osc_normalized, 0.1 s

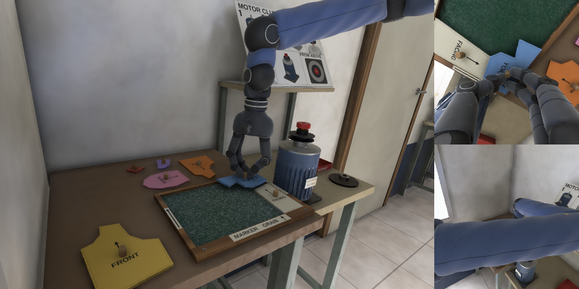R 695 -281 48, 1 0 -100, 98 20 1, 1, tips 0 -12 176, 15 15 178, -15 7 177. Camera 383 280 337, 57 -75 -32, -78 -62 6

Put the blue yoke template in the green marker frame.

[-0.002, -0.001, -0.007, 0.000, 0.000, 0.000, 1.00, 0.000, 0.000, 0.000, 0.000, 0.000, 0.000, 0.000, 0.000, 0.000]
